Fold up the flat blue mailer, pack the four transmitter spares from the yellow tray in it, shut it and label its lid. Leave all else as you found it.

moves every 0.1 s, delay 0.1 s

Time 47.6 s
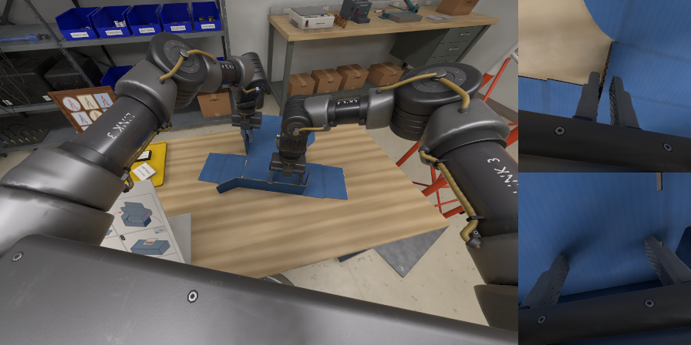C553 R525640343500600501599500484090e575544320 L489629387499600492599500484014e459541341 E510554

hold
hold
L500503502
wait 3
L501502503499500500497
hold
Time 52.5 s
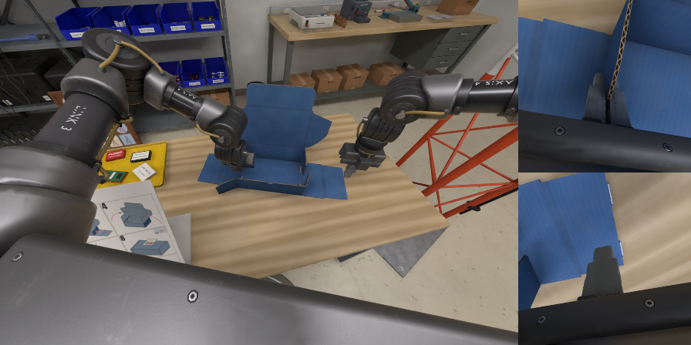C553 R580627338500600501599500484000e620531300 L485637361507588547599500485002e433539343 E510554

L500509502
R501503502
hold
hold
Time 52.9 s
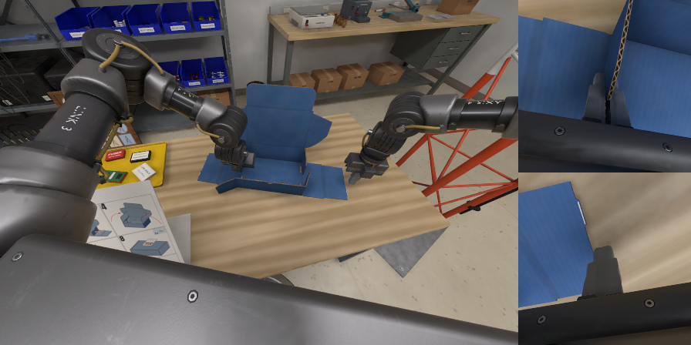C553 R587636338500600500599500484000e623536299 L485637361508588547599500484002e433540343 E510554

hold
hold
R500500501
R499499501
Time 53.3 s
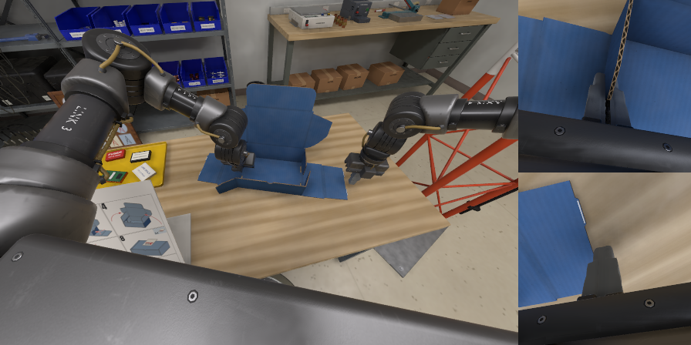C553 R587636338500600501599500484000e623536299 L485637361508588547599500484002e433540343 E510554

hold
L500508501
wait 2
R499509502499500500500
R498515502
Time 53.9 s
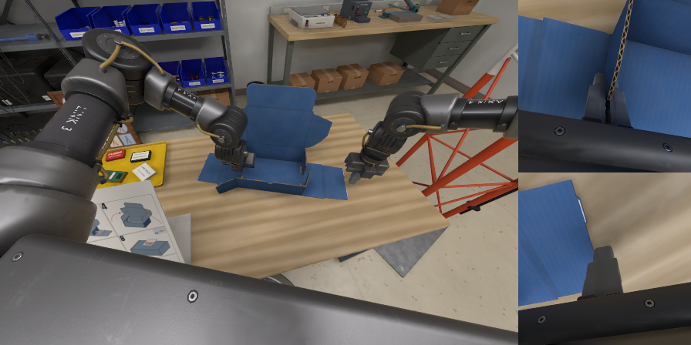C553 R586636338500600501599500484000e623536299 L485637361508588547599500484002e433540343 E510554

R498518501
R498514501
R494508502
R490504503
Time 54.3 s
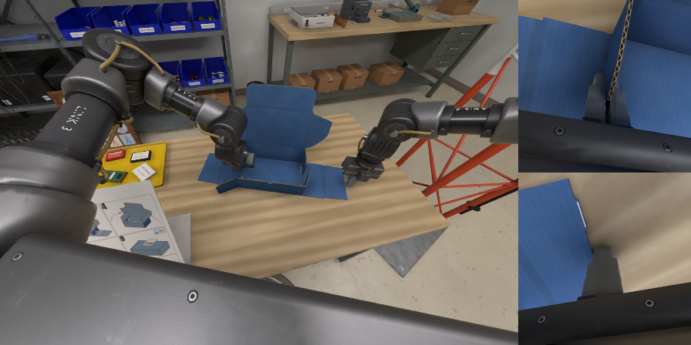C553 R586641338500600500599500484000e622539301 L485637361508588547599500484002e433540343 E510554

R490503503
hold
R493499502
R494495502
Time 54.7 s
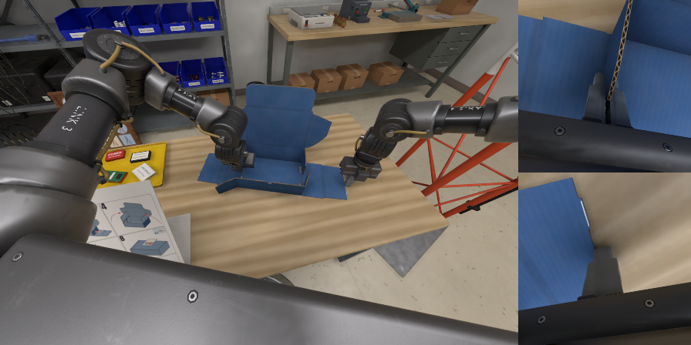C553 R584641339501600500599499483000e620540302 L485637361507588547599500485002e432540343 E510554

R494489503
R494485503
R492483503
R490481504
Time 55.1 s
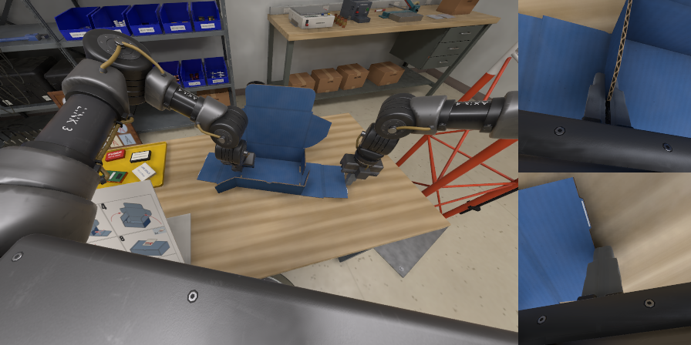C553 R583637338501600499599499484000e620537302 L485637361507588547599500485002e433540343 E510554

R486480504
R483480505
R481482505
R483486505e491488503
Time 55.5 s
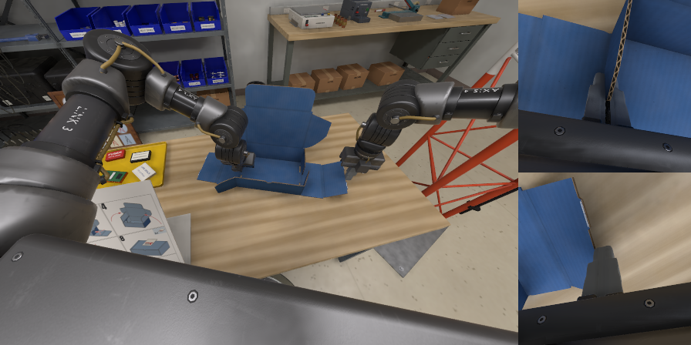C553 R580629339501600499599499483000e618533302 L485637362507588547599500485002e433540343 E510554

R497493503501500504500
R514501500501500506500
R525513498501500506500
R525523497501500506500
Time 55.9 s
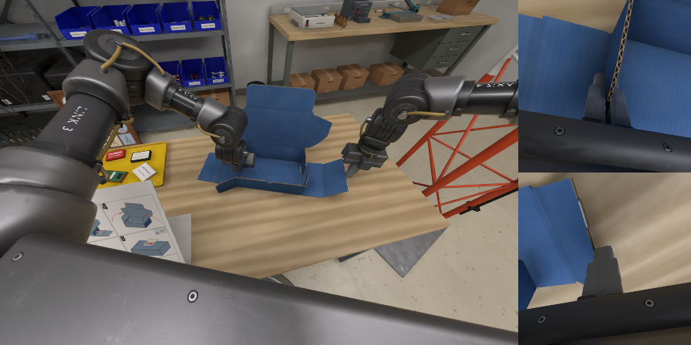C553 R581627339497600500599503484000e620530300 L485638361507588547599500485002e433540342 E510554

R516531498
R505532500
R493523502
R488512503
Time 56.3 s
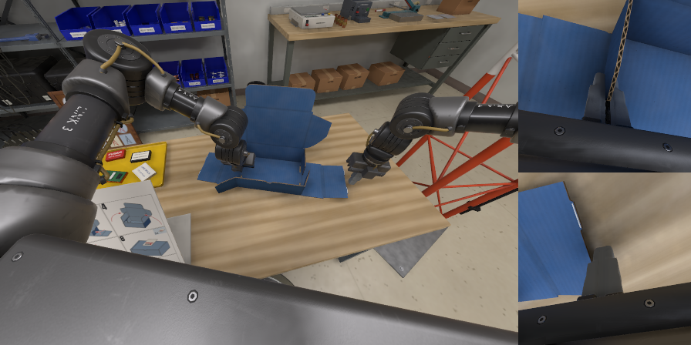C553 R586638338493600501598507483000e626538297 L485638361507588547599500485002e433540342 E510554

R489498503
R494491501
R494484502
R493481502
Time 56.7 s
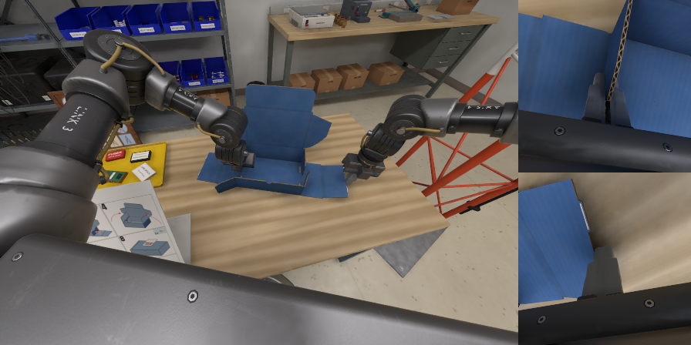C553 R583637339493600501598507483000e624539299 L485638361507588547599500485002e433540343 E510554

R490479503
R487478503e494483501
R484479504e491483503
R481481505
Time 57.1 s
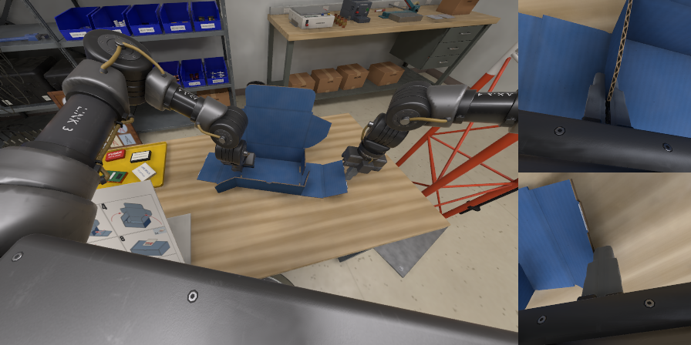C553 R579629339493600501598507483000e623534299 L485638361507588547599500485002e433540343 E510554

R478483505
R476487506
R476490506
R476494506
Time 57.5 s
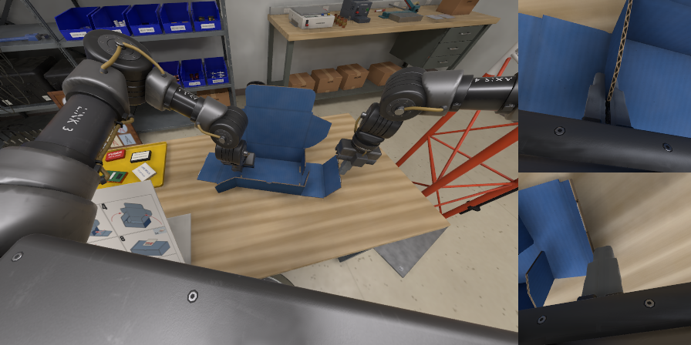C553 R572623340493600501598507484000e618529301 L485638361507588547599500485002e433540343 E510554

R477497505
R480502505500500501500
R489515503501500507500
R500529501502500512500
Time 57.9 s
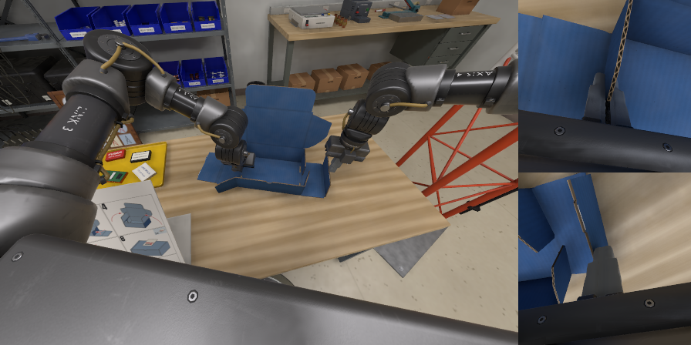C553 R564622342493600501598508484000e612529305 L485638361507588547599500485002e433540343 E510554

R507540499502500511500
R508540499e514528496
R504532500e503519501
R502522500
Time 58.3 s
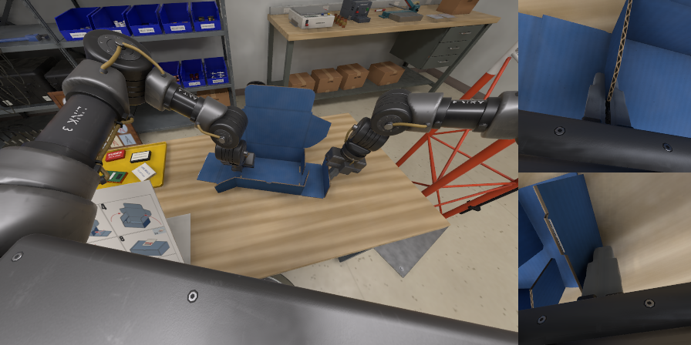C553 R565635341481598503597519484000e619540302 L485638361507588547599500486002e432540343 E510554

R500513501
hold
hold
hold
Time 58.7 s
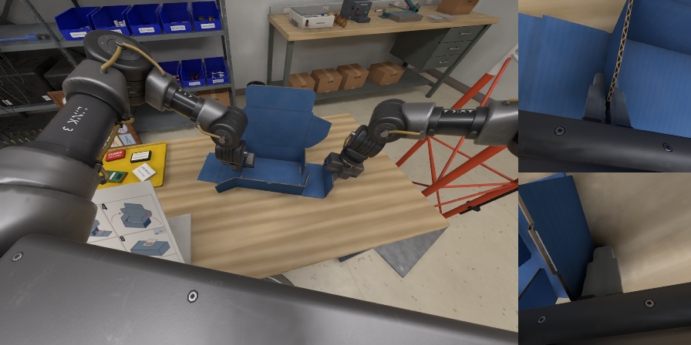C553 R566640341481598503597519484000e619543303 L485638361507588547599500485002e433540342 E510554

hold
R499503501
R499505501
R497505501
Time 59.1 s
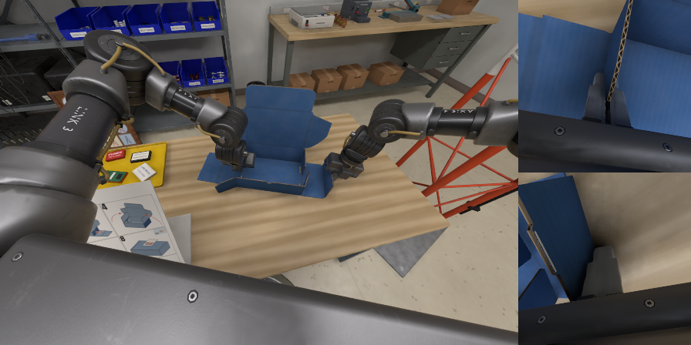C553 R566640341481598503597519484000e620543303 L485638361507588547599500485002e433540343 E510554

R496503501
R495502501
hold
R497498501
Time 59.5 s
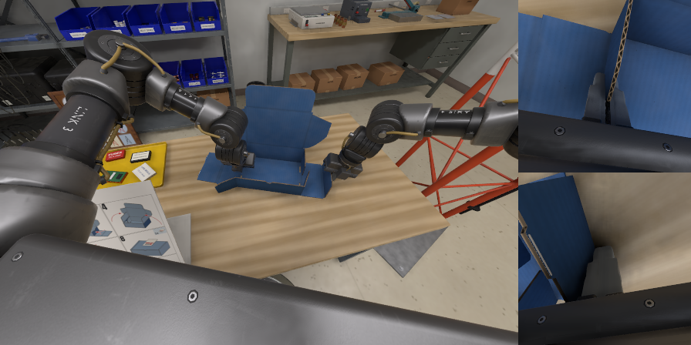C553 R565641342482598503597519484000e619544303 L485638361507588547599500485002e433540343 E510554

R497493501
R496487502500500503500
R495484503500500505500
R492481503501500509500
